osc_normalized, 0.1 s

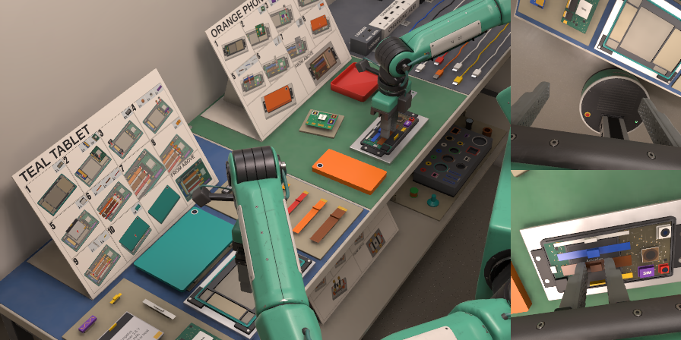R 424 -410 33, 1 -1 -100, -27 -96 0, 22. L 511 246 227, 0 0 -100, 0 -100 0, 110. Base. Camera 137 1173 1318, 28 -70 -66, -94 -34 -4

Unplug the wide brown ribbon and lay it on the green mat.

[0.000, 0.000, 0.000, 0.000, 0.000, 0.000, 1.00, 0.000, 0.000, 0.000, 0.000, 0.000, 0.000, -1.00, 0.000, 0.000, 0.000]
